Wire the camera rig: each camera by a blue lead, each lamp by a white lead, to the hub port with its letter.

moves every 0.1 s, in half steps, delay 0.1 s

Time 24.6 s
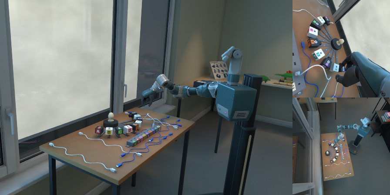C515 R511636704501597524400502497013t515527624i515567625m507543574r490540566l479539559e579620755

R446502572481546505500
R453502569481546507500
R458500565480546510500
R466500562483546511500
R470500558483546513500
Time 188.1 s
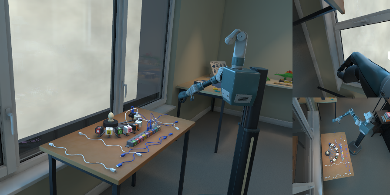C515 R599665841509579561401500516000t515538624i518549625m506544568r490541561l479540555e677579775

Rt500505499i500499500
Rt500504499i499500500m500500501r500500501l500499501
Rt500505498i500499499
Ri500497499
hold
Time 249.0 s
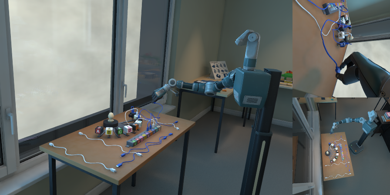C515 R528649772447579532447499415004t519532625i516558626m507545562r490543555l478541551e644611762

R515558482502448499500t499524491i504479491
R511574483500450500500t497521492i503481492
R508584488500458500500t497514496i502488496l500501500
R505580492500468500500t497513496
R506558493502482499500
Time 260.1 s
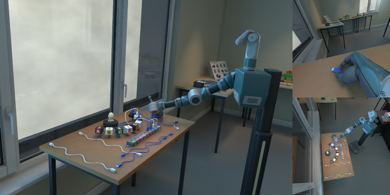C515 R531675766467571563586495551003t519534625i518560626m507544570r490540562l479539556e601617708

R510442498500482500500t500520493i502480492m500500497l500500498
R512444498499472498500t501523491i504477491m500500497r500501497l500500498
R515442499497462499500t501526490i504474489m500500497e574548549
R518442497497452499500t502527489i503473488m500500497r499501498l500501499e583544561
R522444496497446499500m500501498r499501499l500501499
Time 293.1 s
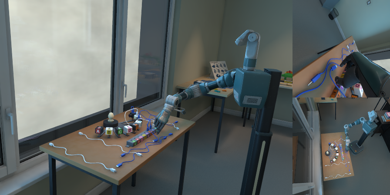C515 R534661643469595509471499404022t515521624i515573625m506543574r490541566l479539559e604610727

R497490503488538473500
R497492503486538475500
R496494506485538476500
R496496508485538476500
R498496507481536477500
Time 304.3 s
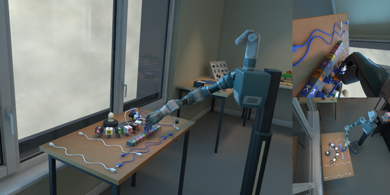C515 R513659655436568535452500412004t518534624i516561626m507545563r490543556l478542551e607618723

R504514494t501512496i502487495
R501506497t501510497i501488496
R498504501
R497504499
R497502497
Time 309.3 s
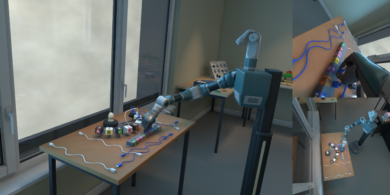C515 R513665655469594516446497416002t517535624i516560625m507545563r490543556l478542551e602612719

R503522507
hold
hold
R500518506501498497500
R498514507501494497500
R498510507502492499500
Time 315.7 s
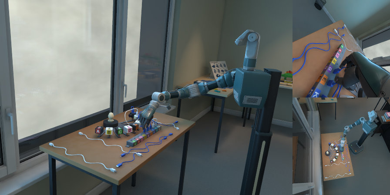C515 R511660656480597510452499413018t515522625i515568625m506543574r490541565l479539559e599608718

Rt499502500
Rt501503500
R503498497t501503500
Rt501504500i500498500
R500498494t501506500i500496500
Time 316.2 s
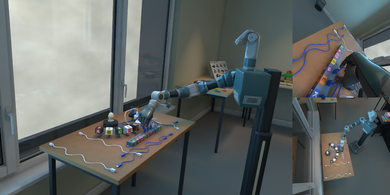C515 R511659656482598510452500413015t515525625i515568625m506543574r490541566l479539560e598607717

R498498490t500506500i500496500
R499500492t500505500i500495500
Rt500505500i500495500
Rt500505500i500495500
R504500499t500505500i501495500
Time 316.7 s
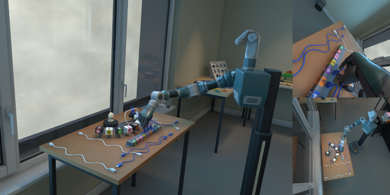C515 R510659655482598510452500413004t515533625i516561626m506543574r490541566l479539560e598607716

R504502499t500506498i501494498
R504504499t502522491i504478491m500500498r500500498l500500498
R503506503t504530486i506471486m500500497r500500497l501500497
R504508505t505536480i507466480m500500497
R506510504t506542474i508462474m500500497r500500497l501501497
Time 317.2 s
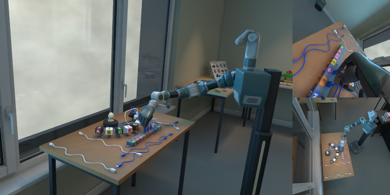C515 R511660655481598510452499413000t515539624i516554624m506543572r490541564l479539558e598607716

R506514504t506539477i508465477m500500497r500500497
R504518505t505534481i507468480m500500497l500500498
R504520505t505529485i506471484m500500497r500500497l500500498
R504522505t504525489i505475488m500500497l500500498
R506526504t503521491i504479490m500500497r500501497l500501498
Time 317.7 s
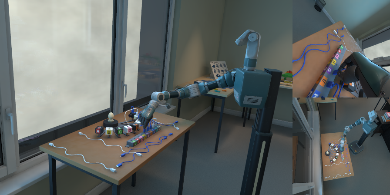C515 R511660655480598509452498412000t514541623i516555625m506544567r490540560l479540554e598608717

R506526504t504517494i504481492m500500497l500501498
R506526504t504512496i503484494m500500497r499501498
Rt504509497i502487495m500501498l500501499
R504526505t504506498i502489496r499501499l500501499
R507526506t504504499i502491497m500501499
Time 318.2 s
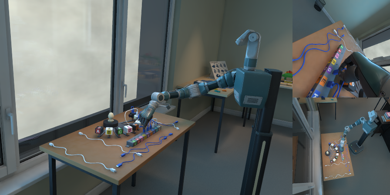C515 R510660655480598509452498413000t512543622i516557626m506544563r490542557l478541552e598608716

R509526507r500501499
R511524507t504507498i502487496
R512524504t504509497i502485494
R511526500r500501500
R508526499t505508498i503486495
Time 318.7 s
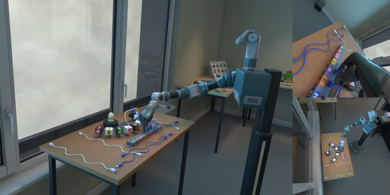C515 R511660655480598509452498413000t511543622i516557626m506545563r490542556l478542551e599608717

R506524500
R503524501t505509497i502485495
R504526505t505508498i502486495
Rt504505498i501488496
R507524506t505503499i502491497
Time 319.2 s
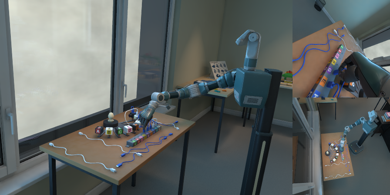C515 R510661655480598509452498413000t511543622i516557626m506545562r490543556l478542551e598608716

R508524505t504501500i500493498m500500501
Ri501494498m500500502r500499502l501499501
Rt505502500i501492497m500499503l501499502
Rt505502500
Rt505503500m500500501
Rt505506498i502487496m500501499r500500499l500500499
R510522505t505509497i502485494r500501499l500501499
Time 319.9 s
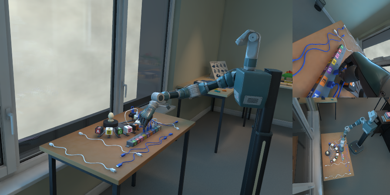C515 R510661655480598509452498412000t511543622i516558626m507544565r490542558l479541553e598608716

R513520506i502485495m500500498r500501498
R514524508t505507498i502487495l500501499
R514528510t505506499i502487496m500500499
R514530508t505505499i502488496
R512532508t505504499i502488496
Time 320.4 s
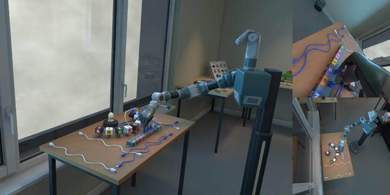C515 R511661655480598509452498412000t511544622i516558626m507545563r490543556l478542551e599609717

R507534508t505501500i502490497
Rt504500501i501492498m500500501r500500501l501499501
Rt504498501i501493498m500499502r500499502l501499502
Rm500499504r500499503l501499503
R507528506i501495499m500499504r500499503
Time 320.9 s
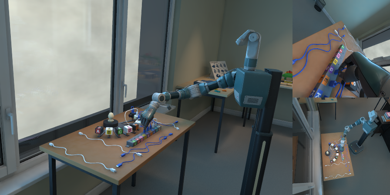C515 R512661655480598508452497412000t512542623i516557626m507545564r490543557l479541552e599609717

Rt503500500i501496499m500500504r500499503l500499503
Rt503503500i501495499
R507526506
R504514500t502499500i500500499m500500501r500500501e495494498
R501504497t502491500i499507500m500499503r500500502l500500502
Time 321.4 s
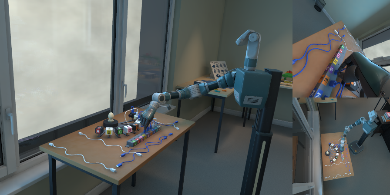C515 R512661656480598508452497412000t513540624i516556626m507544569r490541561l478540556e599609718

R501500497t502486500i499512500m500499504l501499503
R503498497t501486501i499513501r500500502
Ri499512500m500500502r500500502l500500502
R505490496i500504500l500500501
R505470496t500499500i500501500r500500502
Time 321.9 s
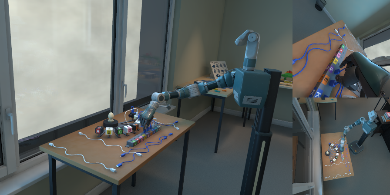C515 R512661656482598510451500413015t515526625i515569625m507543573r490541564l479539559e599608718

R507448495i500499500r500499501
R510420498499502496500r500499501
R517402504495506491500i500499500
R531398527489514483500
R549414550484520474500
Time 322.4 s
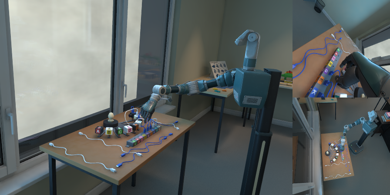C515 R514646656484598508450499413017t515525625i515570625m507543574r490540566l479539559e597602722

R564450574478524470500e537492576
R574488590475526467500e558508587
R584508599472528466500
R590510599471528468500
R594508597470528471500
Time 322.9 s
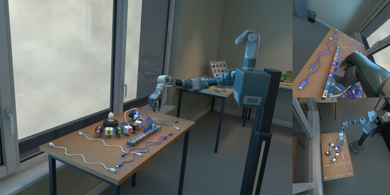C515 R531635675510599490433499426017t515525625i515569625m507543574r490540566l479539559e609601742

R594508597468528471500
R591516601466526472500
R587530602465526475500e618498565
R579554592466526477500
R569578577467524480500
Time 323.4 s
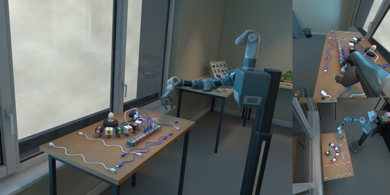C515 R556638700527586457416499445017t515525625i515569625m507543574r490540566l479539559e638604763

R549594546473520485500
R530596519481514490500
R516582498490508495500
R509560490
R504530492500500500500
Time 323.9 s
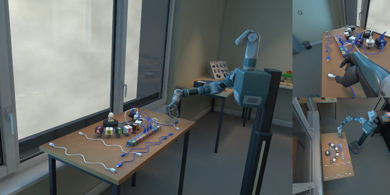C515 R567659711528571435409500459017t515525625i515569625m507543574r490540566l479539559e654610765

R502510495
hold
hold
R511508477
R520520456499500503500
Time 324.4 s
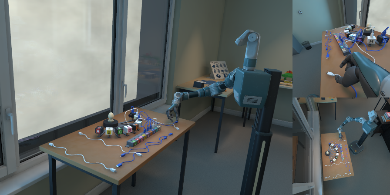C515 R567663710528571435409499459017t515525625i515569625m507543574r490540566l479539559e653612764

R524528450498500505500
R521530458498498507500e510514492
R514528469498498505500
R508526482
R504520492
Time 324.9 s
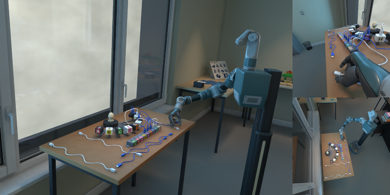C515 R572670700526571434409495459017t515525625i515569625m507543574r490540566l479539559e656616762

R501516497501500502500
R501514497
R501512497
hold
R503506497
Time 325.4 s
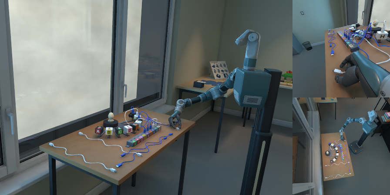C515 R571674699526571434409495459017t517525625i515569625m507543574r490540566l479539559e656618760

Rt496500500
hold
Rt496503500i500497500
Rt497505500i500495500
R505502496i500495500
Rt497506500i500495500
Rt496505500i500495500
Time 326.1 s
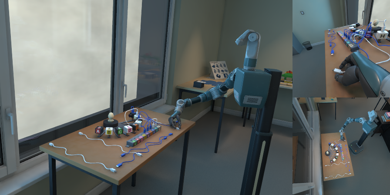C515 R572674699526571434409495459011t518528625i515565626m507543574r490540566l479539559e656618760

Rt496505500i500495500
Rt497506499i501494500
Rt497507499i501494500
Rt497507499i501494500
R501502497t497505498i500494498
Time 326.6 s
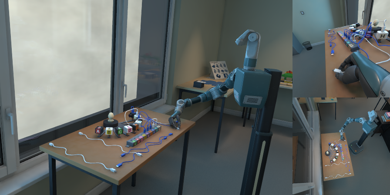C515 R572674699526571434409495459002t518534625i516558626m507543574r490540566l479539559e656618760

Rt498515495i502485495m500500498r500500498l500500498
Rt499523492i504478491m500500497r500500497l501500497
Rt499525491i504477490m500500497
R503504497t500524491m500500497r500500497l501501497
R503506497m500500497r500500497
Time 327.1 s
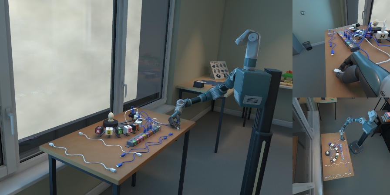C515 R572675699526571434409495459000t518535625i517556626m507543571r490540563l479539557e656618760

Rm500500497l500500498
R504506494m500500497r500500497l500500498
hold
Rm500500497r500501497l500501498
hold
hold
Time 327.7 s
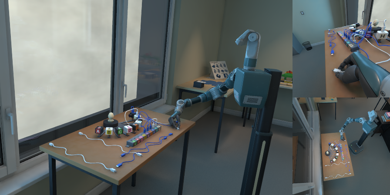C515 R572675699526571434409495459000t519535625i518557626m507543565r491541558l479540553e656619760

Rm500501498r499501499l500501499
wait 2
R505482496m500501499r500501499l500501499
R503454497
R496420500505500502500t500520492i502479491r500501499
R491398504510500505500t500514496i500486495r500501499
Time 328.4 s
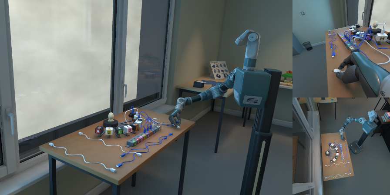C515 R572669699526571434409495459000t517535625i518557626m507545562r490542556l478542551e656616762

R479384508518498508500t501513496i501487495
R467378514526498512500t501515495i503485494e476436528
R451380516533498515500t501518494i503482493e462442518
R442390515539498518500t501516495i503485495
R440412505543496518500t501513496i502488496
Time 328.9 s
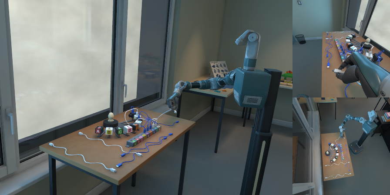C515 R563639703518586452410495456001t517535625i516557626m507545562r490543556l478542551e652601769

R438438495546496519500t501512496
R435464486548498520500
R431482477549498522500t501513496i502486495
R420492470548498525500t501515495i503484494
R409498468548498525500t501518494i503482493
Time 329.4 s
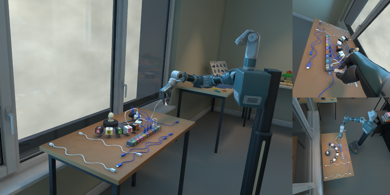C515 R544628702501600493412498452001t517535625i516557626m507545562r490543556l478542551e634597764

R397504464547498523500t501520493i503480492
R389510460546498526500t502522492i503478491
R388520452546498526500t502524491i503476490
R394532446546496526500
R408548436547496527500t502523491e432510404
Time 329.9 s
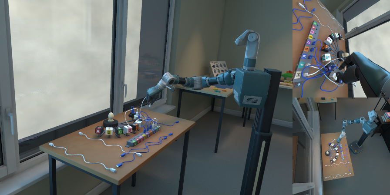C515 R515631694480592533413499450000t517536625i516557626m507545562r490543556l478542551e610598745

R425560432547496527500
R452570439541498525500
R475572456533498520500
R492562478519498512500
R499544492508498505500t502520492i504479491
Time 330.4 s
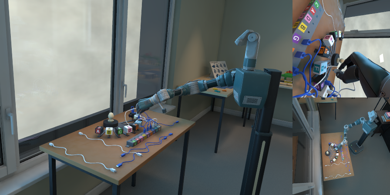C515 R499645681462570561414499448000t517536625i516557626m507545562r490543556l478542551e598603722

R504524499t501513496i503485495
R504508499501498502500t500511496i502487495
hold
hold
Ri502488496
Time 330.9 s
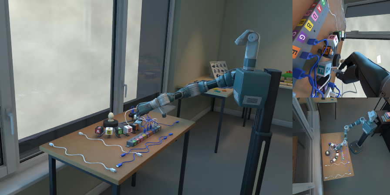C515 R499650681460568562415498447001t518535625i516557626m507545562r490543556l478542551e599606720

hold
hold
R504500499
hold
hold
R501500497
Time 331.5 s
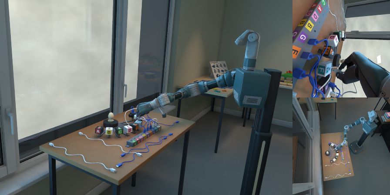C515 R499650681460568562415498447001t517535625i516557626m507545562r490543556l478542551e599606720

hold
R501502497
R503506497502498499500
R502510495501498497500
R502510495501498497500
R500508496501498497500
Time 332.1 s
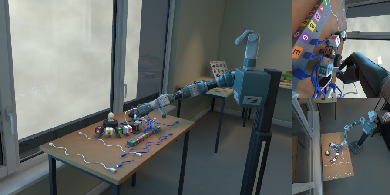C515 R499652680460568562415499447001t517535625i516557626m507545562r490543556l478542551e599607720

R499506498
R498504501
R498504501
R500504500
R502506499
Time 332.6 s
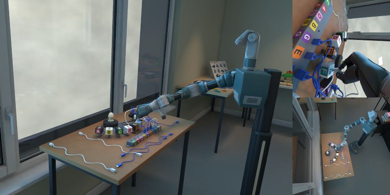C515 R499653680461568562416500446001t517535625i516557626m507545562r490543556l478542551e599607719

R504506499
R504506499t501514496i503485495
R504506500t501516495i503483494
Rt501518494i503481492
R503506501t502520493i504478491
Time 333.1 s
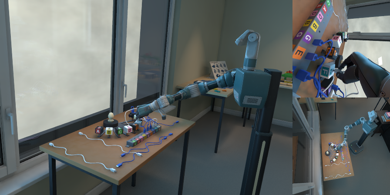C515 R499654680460568561416500446001t516536625i516558626m507545562r490543556l478542551e599608719

Rt502522492i504476490
Rt503523491
Ri505476489
hold
hold
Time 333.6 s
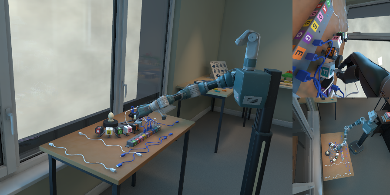C515 R499654680460568561416500446000t516536624i516557626m507545562r490543556l478542551e599608719

hold
hold
R503506501t504529487i506469485
R505508502499500498500t505531486i507467483
R504506505491500493500
R502506506480500486500
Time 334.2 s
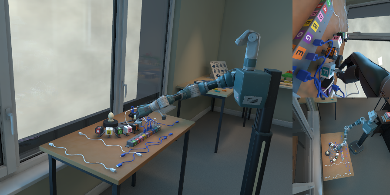C515 R499654680460568561416500446000t516537624i516557626m507545562r490543556l478542551e599608719

R503506507475502484500
R502506506474502482500
R504508505474500482500e498488511
R504510505475500484500
R505512502483500489500
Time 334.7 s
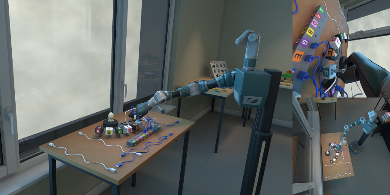C515 R499654681470584546416500446000t516537625i516557626m507545562r490543556l478542551e599605722

R507514502
R508518499
R507520502
R506522504
R505524507
